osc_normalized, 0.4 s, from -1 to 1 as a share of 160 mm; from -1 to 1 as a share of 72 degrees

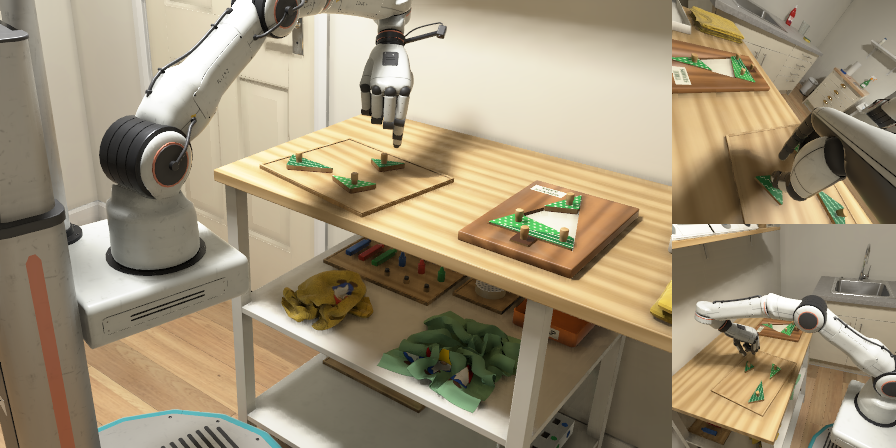R 669 56 92, 1 -3 -100, -69 -72 1, 10, tips 21 44 177, 22 89 179, 9 62 105, -14 57 94, -30 56 84. Camera -398 -1090 639, 55 71 -44, 79 -61 1

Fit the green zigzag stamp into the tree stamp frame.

[-0.048, 0.123, -0.058, 0.006, 0.001, -0.056, 0.87, 0.000, 0.000, 0.000, 0.000, 0.000, 0.000, 0.000, 0.000, 0.000, 0.000, 0.000, 0.000, 0.000, 0.000, 0.000]
